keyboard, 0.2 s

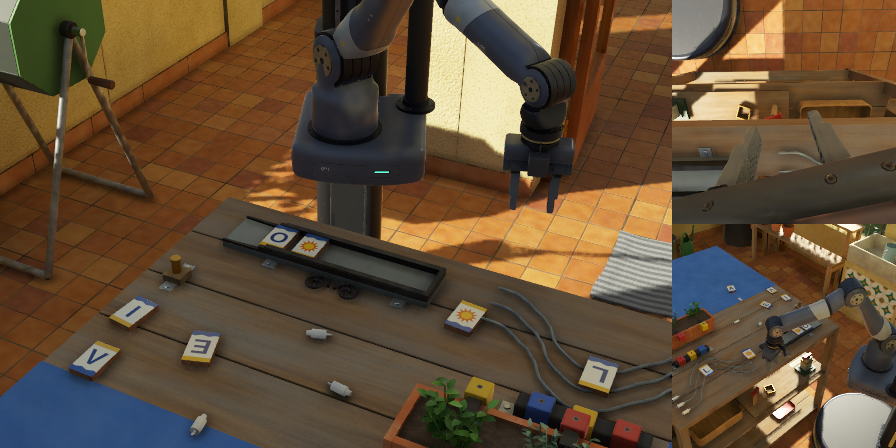R 339 842 1327, 1 100 0, 98 -1 -18, 51. Base. Camera 962, 0 56 83, 100 0 0

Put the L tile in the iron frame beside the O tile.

B 20 52 -5.6
